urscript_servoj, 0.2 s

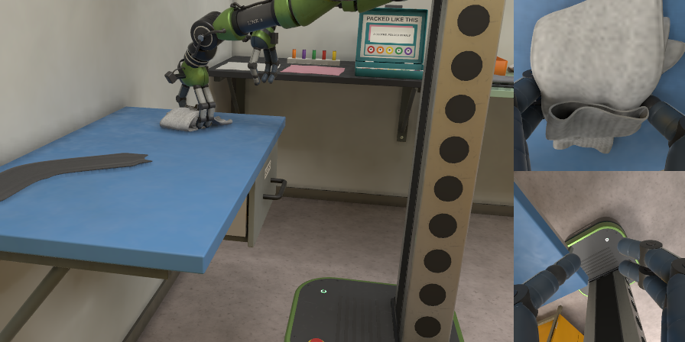R joints 11 -16 104 40 -80 99, 376 -210 892, 0 0 -100, -41 -91 0, 34, tips 0 -26 146, 12 25 147, -12 26 147. L joints -20 5 70 18 -37 153, 506 44 818, 0 0 -100, 80 -60 0, 52, tips 0 33 144, 12 -36 146, -12 -38 147. Torso joints 796. Base. Camera 113 1319 1127, 17 -93 -32, -98 -18 3
servoj([0.1969, -0.2845, 1.8162, 0.6894, -1.3965, 1.7250]) # right
rq_move(186) # right
set_thumb([0.000, -0.026, 0.146]) # right
set_index([0.012, 0.025, 0.147]) # right
set_middle([-0.012, 0.026, 0.147]) # right
servoj([-0.3490, 0.0916, 1.2152, 0.3087, -0.6542, 2.6660]) # left
rq_move(149) # left
set_thumb([0.000, 0.033, 0.144]) # left
set_index([0.012, -0.036, 0.146]) # left
set_middle([-0.012, -0.038, 0.147]) # left
set_torso([0.796])
set_base([0.000, 0.000, 0.0000])

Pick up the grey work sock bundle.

set_thumb([0.000, -0.027, 0.146]) # right
set_middle([-0.012, 0.026, 0.146]) # right
rq_move(255) # left
set_thumb([0.000, 0.000, 0.131]) # left
set_index([0.012, -0.006, 0.138]) # left
set_middle([-0.012, -0.008, 0.139]) # left
